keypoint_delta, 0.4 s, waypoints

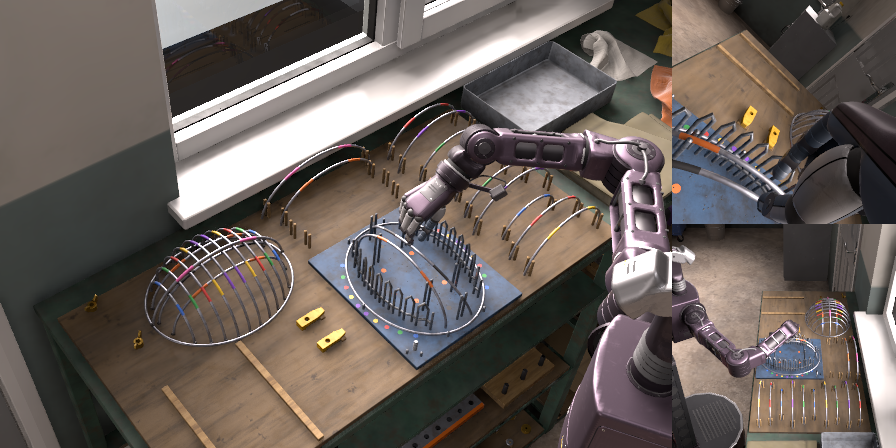R 178 1129 1027, -18 98 -8, -80 -19 -57, 6, tips 13 26 104, 13 52 105, 6 37 62, -8 34 55, -18 33 50. Base. Camera 1269, 2 73 68, 100 -3 0

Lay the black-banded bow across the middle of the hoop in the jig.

R500523501504502503497500498t500500500i500500500m500500500r500500500l500500499 B500500500
